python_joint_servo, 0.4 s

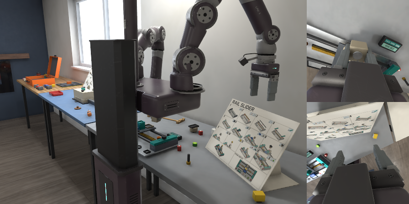R joints 34 15 -1 134 0 32 -14, 301 -352 359, 0 0 -100, -35 -94 0, 81. L joints 26 58 12 123 -3 -13 -9, 307 309 106, 1 0 -100, 25 -97 1, 42. Torso joints 871. Base. Camera -589 -815 567, 60 76 -24, 79 -62 -1
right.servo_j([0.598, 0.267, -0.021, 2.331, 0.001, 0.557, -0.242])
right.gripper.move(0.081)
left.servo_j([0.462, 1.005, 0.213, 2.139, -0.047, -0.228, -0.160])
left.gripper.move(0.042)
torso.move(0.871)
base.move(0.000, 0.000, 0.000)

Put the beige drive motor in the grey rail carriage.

right.servo_j([0.597, 0.271, -0.021, 2.328, -0.001, 0.557, -0.239])
left.servo_j([0.597, 1.007, 0.289, 2.201, 0.008, -0.357, -0.610])
left.gripper.move(0.001)
